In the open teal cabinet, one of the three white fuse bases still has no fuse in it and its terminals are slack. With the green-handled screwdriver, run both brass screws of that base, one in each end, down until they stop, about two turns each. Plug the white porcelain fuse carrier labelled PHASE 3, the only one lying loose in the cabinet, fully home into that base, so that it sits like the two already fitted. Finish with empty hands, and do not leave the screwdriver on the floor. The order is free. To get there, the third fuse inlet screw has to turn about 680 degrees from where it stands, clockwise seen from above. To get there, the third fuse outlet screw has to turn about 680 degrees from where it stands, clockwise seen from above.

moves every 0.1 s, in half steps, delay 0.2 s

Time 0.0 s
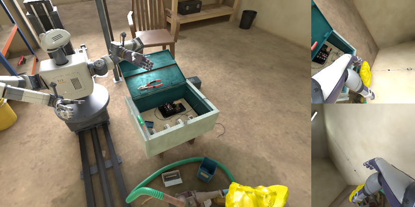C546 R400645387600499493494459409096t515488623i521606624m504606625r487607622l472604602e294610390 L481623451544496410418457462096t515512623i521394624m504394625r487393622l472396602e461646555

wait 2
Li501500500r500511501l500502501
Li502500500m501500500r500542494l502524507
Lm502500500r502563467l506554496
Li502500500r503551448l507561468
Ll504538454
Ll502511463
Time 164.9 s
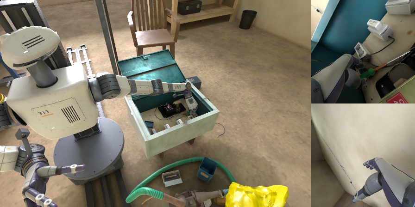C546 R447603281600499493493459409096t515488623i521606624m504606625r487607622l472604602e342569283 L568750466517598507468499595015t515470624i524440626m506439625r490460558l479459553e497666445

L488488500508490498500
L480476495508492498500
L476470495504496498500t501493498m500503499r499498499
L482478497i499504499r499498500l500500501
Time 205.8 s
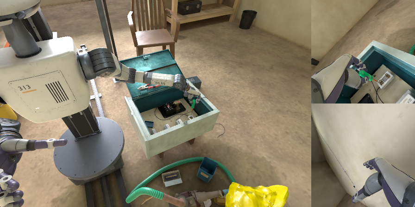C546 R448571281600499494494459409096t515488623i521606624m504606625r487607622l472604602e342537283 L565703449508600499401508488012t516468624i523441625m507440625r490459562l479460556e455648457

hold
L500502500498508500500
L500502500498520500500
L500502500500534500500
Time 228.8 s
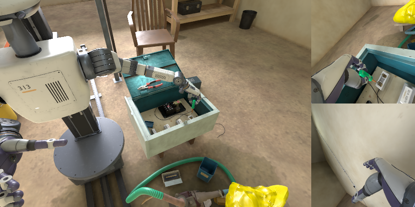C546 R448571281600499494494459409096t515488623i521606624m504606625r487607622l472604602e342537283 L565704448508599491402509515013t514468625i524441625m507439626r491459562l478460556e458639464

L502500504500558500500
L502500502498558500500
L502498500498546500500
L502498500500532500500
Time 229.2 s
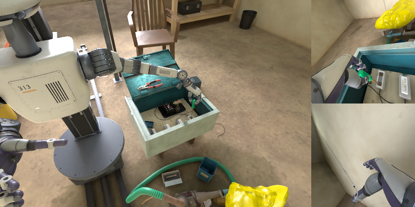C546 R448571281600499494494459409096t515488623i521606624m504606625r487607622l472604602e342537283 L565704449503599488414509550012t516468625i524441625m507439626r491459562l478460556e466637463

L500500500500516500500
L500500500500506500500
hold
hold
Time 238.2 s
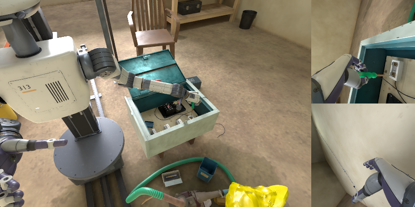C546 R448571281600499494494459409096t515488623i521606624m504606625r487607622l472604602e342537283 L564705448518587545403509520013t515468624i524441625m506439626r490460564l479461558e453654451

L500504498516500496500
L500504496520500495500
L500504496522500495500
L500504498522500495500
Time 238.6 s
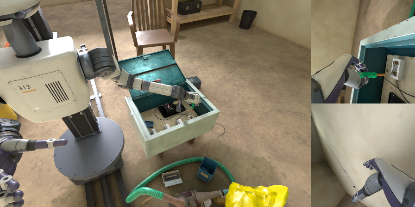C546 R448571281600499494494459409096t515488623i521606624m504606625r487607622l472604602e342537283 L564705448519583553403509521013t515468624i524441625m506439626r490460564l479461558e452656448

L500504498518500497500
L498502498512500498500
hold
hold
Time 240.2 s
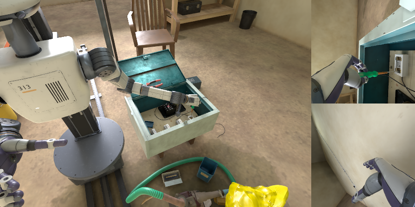C546 R448571281600499494494459409096t515488623i521606624m504606625r487607622l472604602e342537283 L564705448524574563404509526010t515466624i523443625m506439626r490459558l479459553e451657447

L494502506500544500500t500484494i499507497m500512494
L494502506500544500500t499483494i498509497m499513494r500499499
L496502506498536500500
L498502504498526500500t498484495
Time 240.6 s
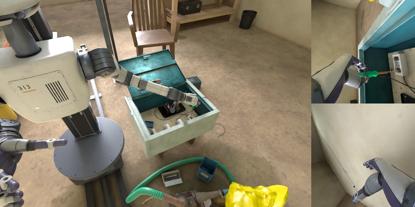C546 R448571281600499494494459409096t515488623i521606624m504606625r487607622l472604602e342537283 L564705448539574555414509550010t517465624i524442625m506439626r490458556l478458551e449646459

hold
hold
L500502500500502500500
Lt497485495m500514493
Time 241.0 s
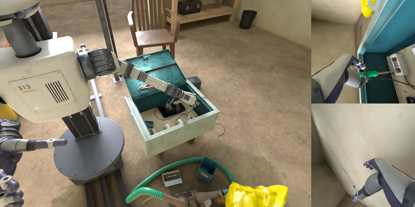C546 R448571281600499494494459409096t515488623i521606624m504606625r487607622l472604602e342537283 L564705448547574548422509562009t517465624i523442625m506439627r490458556l478458551e450640464

L500502502
hold
hold
hold
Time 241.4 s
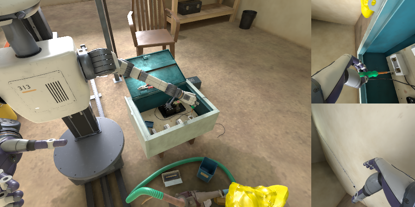C546 R448571281600499494494459409096t515488623i521606624m504606625r487607622l472604602e342537283 L563705448547574547423509563009t517465624i523442625m506439627r490458556l478458551e450640464

hold
hold
Lt496485495
hold
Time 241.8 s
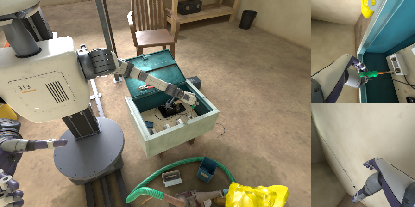C546 R448571281600499494494459409096t515488623i521606624m504606625r487607622l472604602e342537283 L564705448547574547423509563009t517465624i523442625m506439626r490458556l478458551e450640464

L500502500500504500500
L498502502500510500500
L498502504500522500500
L498502504500532500500
L498502506500530500500
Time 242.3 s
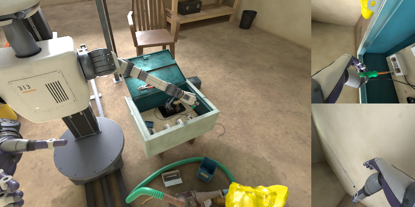C546 R448571281600499494494459409096t515488623i521606624m504606625r487607622l472604602e342537283 L563705448549574545426509566010t516465624i523442625m506439626r490458556l478458551e451636467

L498502504500522500500
L500502504500514500500
hold
Lt495485495
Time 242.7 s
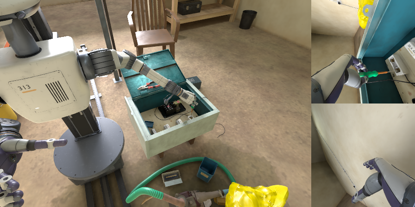C546 R448571281600499494494459409096t515488623i521606624m504606625r487607622l472604602e342537283 L563705449557574536439509579010t516465624i523442625m506439626r490458556l478458551e456627471

hold
hold
hold
hold
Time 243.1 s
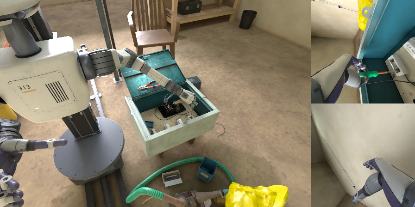C546 R448571281600499494494459409096t515488623i521606624m504606625r487607622l472604602e342537283 L563705449557575535440509579010t516465624i523443625m506439626r490458556l478458551e456627472

hold
hold
L500502500
L500502500500502500500
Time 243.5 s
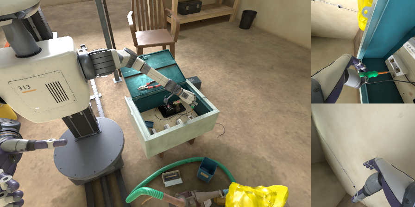C546 R448571281600499494494459409096t515488623i521606624m504606625r487607622l472604602e342537283 L563705449557575535440509579010t516466624i523443625m506439626r490458556l478458551e456627472

L500502502500508498500
L500502504500516498500
L500502504500524500500m500514492
L502500504500526500500e524474507
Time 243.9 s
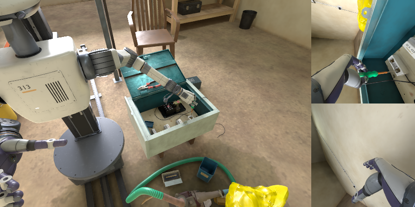C546 R448571281600499494494459409096t515488623i521606624m504606625r487607622l472604602e342537283 L563705449559574533443509581010t516466624i523443625m506439626r490458556l478458551e456626472

L500502504500528500500
L500502504500532500500e516492500
L500502506500540500500e520498497
L500502508500542500500
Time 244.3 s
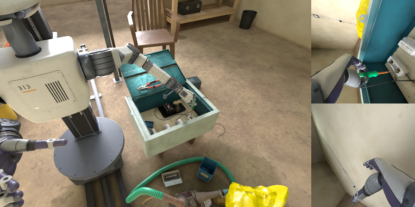C546 R448571281600499494494459409096t515488623i521606624m504606625r487607622l472604602e342537283 L563705449564574520461509592010t516466624i523443625m507439626r490458556l478458551e461621473

L500502506500534500500
L500502502500522500500
L502502500500512500500
hold
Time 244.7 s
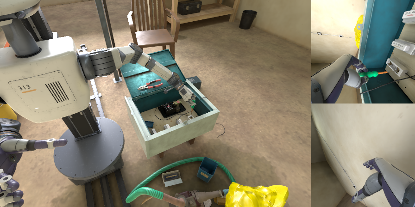C546 R448571281600499494494459409096t515488623i521606624m504606625r487607622l472604602e342537283 L563705450567574505482509598010t517466624i523443625m507439626r490458556l478458551e465620473

hold
hold
hold
hold
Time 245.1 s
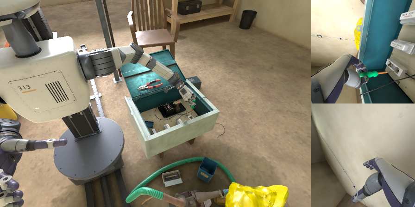C546 R448571281600499494494459409096t515488623i521606624m504606625r487607622l472604602e342537283 L563705450566575504484509598010t517466624i523443625m507439626r490458556l478458551e466620473

hold
hold
hold
L502502500500510498500e504512494
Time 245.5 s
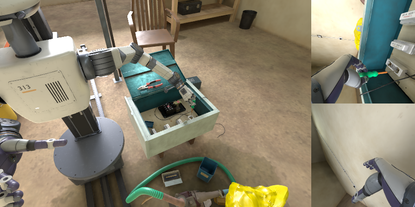C546 R448571281600499494494459409096t515488623i521606624m504606625r487607622l472604602e342537283 L563705450566575504484509598010t516466624i523443625m507439626r490458556l478458551e466620473

L502502502500524498500e514518488
L504504506500542500500
L504504508500556500500
L504502508500550500500
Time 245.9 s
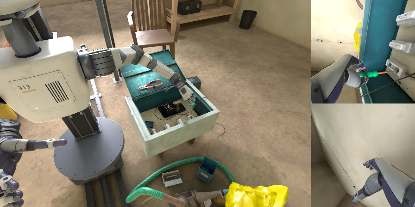C546 R448571281600499494494459409096t515488623i521606624m504606625r487607622l472604602e342537283 L563705450567574494499509600010t517466624i523443625m507439626r490458556l478458551e469622471

L504502504500536500500
L504502500500520500500
hold
hold
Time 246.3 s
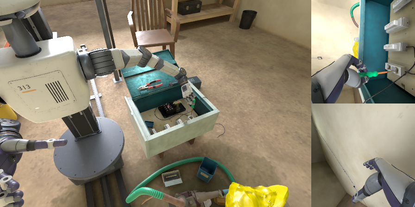C546 R448571281600499494494459409096t515488623i521606624m504606625r487607622l472604602e342537283 L563705451562575477525509597010t518466624i523442625m507439626r490458556l478458551e480623466

hold
L500504496498502498500
hold
hold
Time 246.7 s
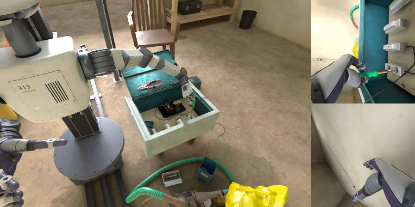C546 R448571281600499494494459409096t515488623i521606624m504606625r487607622l472604602e342537283 L563705451562575477525509596010t517466624i523442625m507439626r490458556l478458551e480623465

L502502498
hold
hold
L502504498500508500500
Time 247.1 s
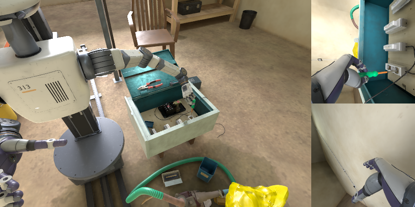C546 R448571281600499494494459409096t515488623i521606624m504606625r487607622l472604602e342537283 L563705451562575477525509596010t517466624i523443625m507439626r490458556l478458551e480623465

L502504500500516500500
L504504502500528498500
L504506502498536498500t493484495i499508497m499513493
L508506500500534498500
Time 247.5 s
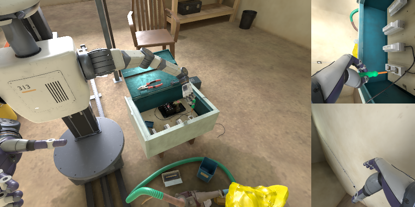C546 R448571281600499494494459409096t515488623i521606624m504606625r487607622l472604602e342537283 L563705451561575473531509595010t517466624i523442625m507439626r490458556l478458551e482624464

L506500498500522500500t502484494i499505498m499508497
L502494498i499503499r499499500e546516445
L500494498498504500500t503503502i501498502m500499503r500502510l501503509
Lm500501502
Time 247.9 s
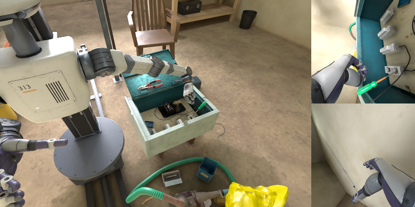C546 R448571281600499494494459409096t515488623i521606624m504606625r487607622l472604602e342537283 L564706451554575461549509587000t514456622i522449623m506447623r490457556l478458551e499630447

Lt501502503i501500502m500502502
L502500500502500500500t500508501i500494501m500492501l500500502e494500512
L508492498502494502500t500519501i500481501m500482500e471482547
L512482496504488506500t500518500i500481501m500482500e458464569
